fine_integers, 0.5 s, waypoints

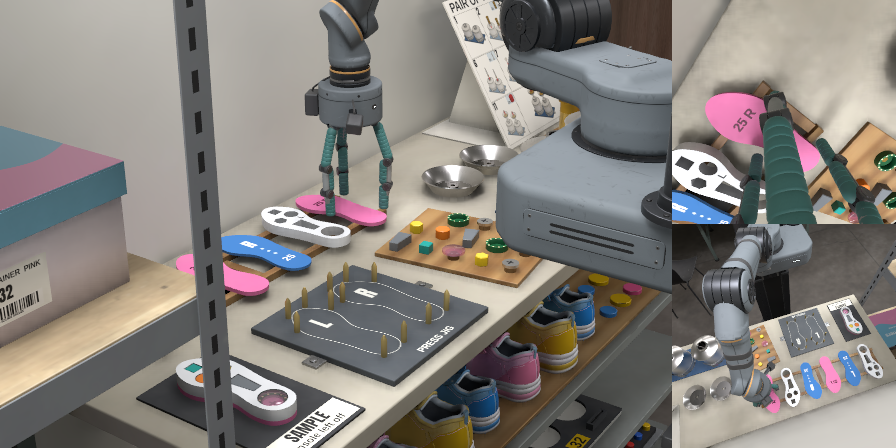R 611 -197 30, -1 0 -100, -13 -99 0, 87. Camera -386 1154 740, 55 -73 -41, -80 -60 -2
61092,-19746,2967,-31326,2035,152,8682

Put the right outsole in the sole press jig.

61166,-19794,2544,-31330,2027,109,6485
